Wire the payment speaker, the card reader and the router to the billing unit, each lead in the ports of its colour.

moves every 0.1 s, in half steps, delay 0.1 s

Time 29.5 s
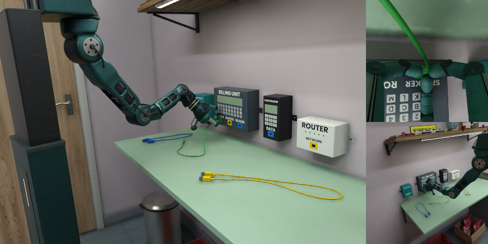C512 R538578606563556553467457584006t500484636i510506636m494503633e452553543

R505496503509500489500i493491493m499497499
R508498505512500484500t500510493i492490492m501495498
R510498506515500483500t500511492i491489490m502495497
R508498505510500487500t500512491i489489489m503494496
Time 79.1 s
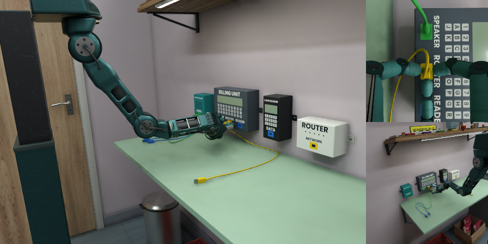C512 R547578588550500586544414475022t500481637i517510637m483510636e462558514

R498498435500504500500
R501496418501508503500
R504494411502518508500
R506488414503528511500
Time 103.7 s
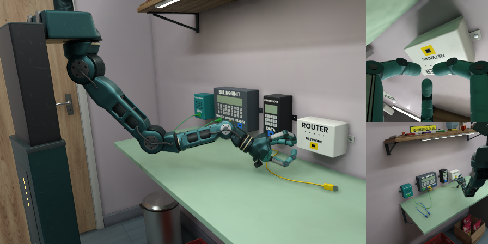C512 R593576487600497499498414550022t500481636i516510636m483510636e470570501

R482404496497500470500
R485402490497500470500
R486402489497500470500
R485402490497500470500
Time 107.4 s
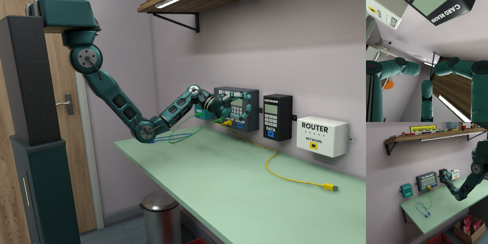C512 R562542523585480450487402517026t500479636i518511636m481511637e459565527

R449538579530524509500
R449540579530524509500
R446540579530524509500
R446538579529524511500
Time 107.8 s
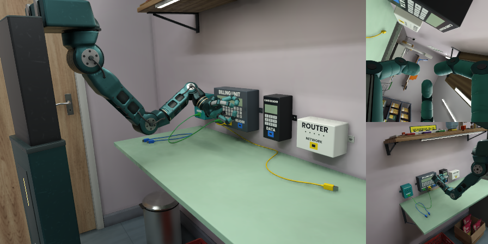C512 R551551540575497434494400498026t500479636i518511636m481511637e459560539

R443538580529524511500
R443538577529526511500
R441536576528526512500
R440534574529524513500
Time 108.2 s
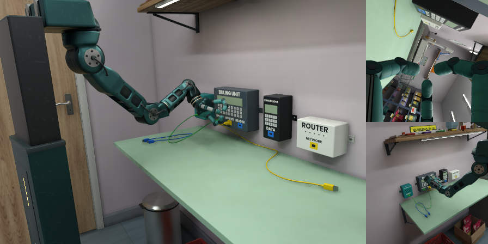C512 R540560556562516423499402478026t500479636i518511636m481511637e460552550

R440534571529524513500
R438532565528524515500
R439528561527524517500
R439528556527522517500
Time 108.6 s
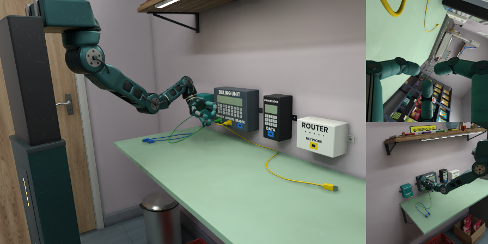C512 R527568571545537419502409459026t500479636i518511636m481511637e461543560

R441526553526522519500
R439526549524522522500
R438524544523522524500
R438524539522520525500
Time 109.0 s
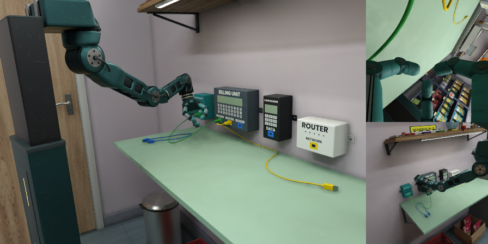C512 R513574583526557422506418443026t500479636i518511636m481511637e461536565

R437524536521520527500
R434522534521520527500
R433522532521520527500
R433520529520518529500
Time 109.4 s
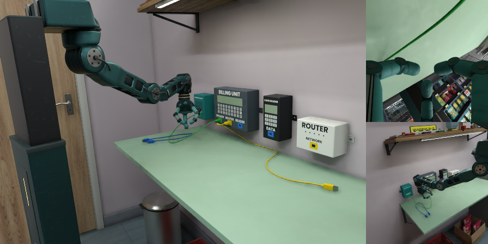C512 R499579591504571429510429430026t500479636i518511636m481511637e461534566

R432518526519518530500
R429516524519518530500
R428514521519518530500
R424512516519518530500
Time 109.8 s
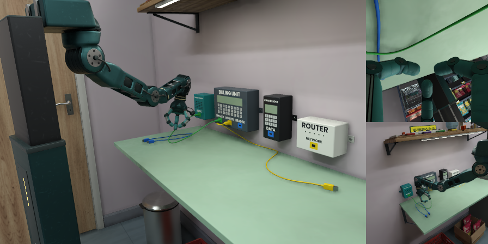C512 R486583597483578439514441420026t500479636i518511636m481511637e460538564

R422510513516516531500
R422506508515514528500
R428504507514510527500
R435508502511508524500
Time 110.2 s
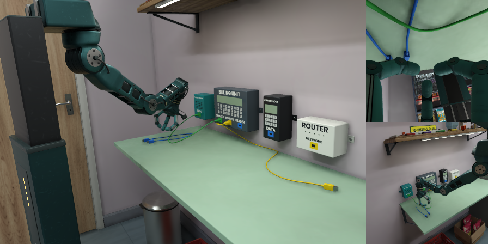C512 R468585601458578455515457411026t500479636i518511636m481511637e457546560

R446510500509508520500
R460512496506508513500
R476512497505506508500
R489508498
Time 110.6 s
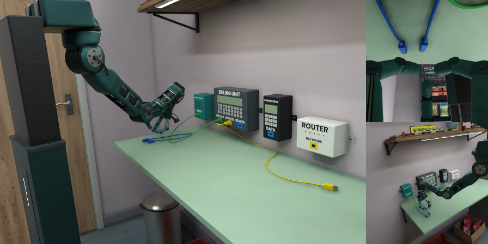C512 R456587602445575463515465407026t500479636i518511636m481511637e453553555

hold
R500500500
hold
R500504500
R498522499
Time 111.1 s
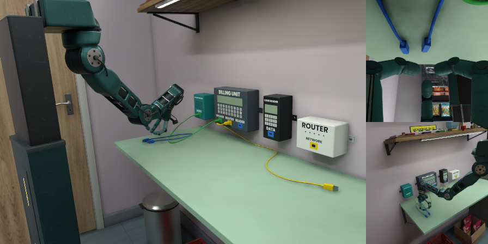C512 R454588602443574464514466407026t500479636i518511636m481511637e452555554

R495538497
R495544497
R495542497
R498532499
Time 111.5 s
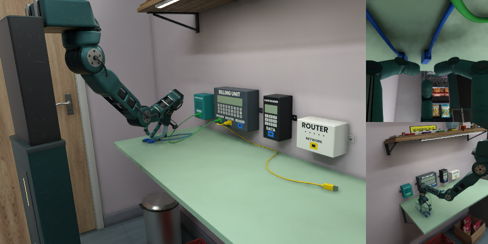C512 R453595601443574464515466407026t500479636i518511636m481511637e451556552

R498522499
R500514500
R500510500
hold
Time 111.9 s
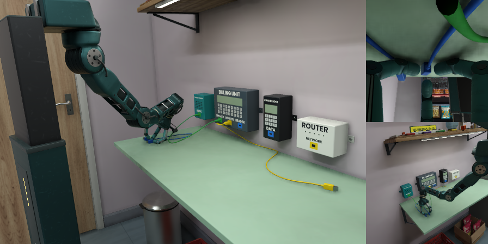C512 R453599601443574464515467407025t500479636i518511636m481511637e450557552

R500504500499500502500t500499501
hold
hold
Rt500500501m501500500
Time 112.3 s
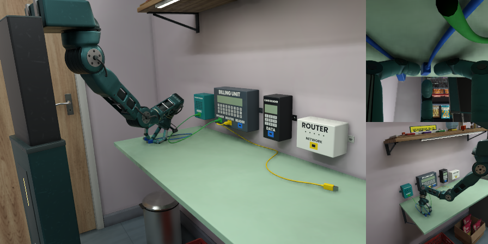C512 R453599601443574465515467407025t500479636i518510636m481511637e450557552

R496506500t500505500i496498500m504497500
R494504499
Rt500505500i496498500m504497500
R497498498t500504500i496498500m505497500
R498488499t500504500i496498500
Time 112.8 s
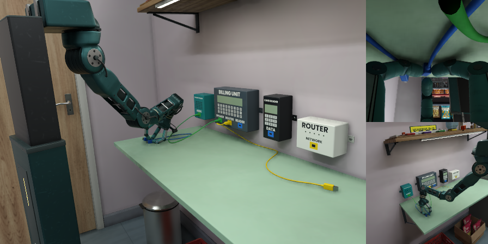C512 R453600601443574465515467407017t500484636i515509636m485508637e450557552

R498478499t500499500i501500500m505497500
R500468500m505497500
R500464500
R500474500m505497500
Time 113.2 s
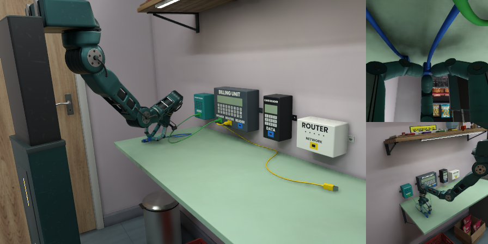C512 R452595601443574464515467407012t500484637i515508637m492505637e450557552

Rm505497500
Rt500503499i497498499m503498498
Rt500507496i491495494m507496493
Rt500505500i496498500m501500500
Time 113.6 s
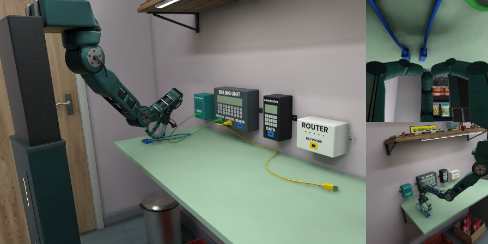C512 R452592601443574464515466407006t500485636i513508636m496502636e450556552

Rt500504502i497498502
Rt500503502m499501502
R500498500t500499500i500500501m492504500
R498486503500496500500t500492499i506503499m488507499
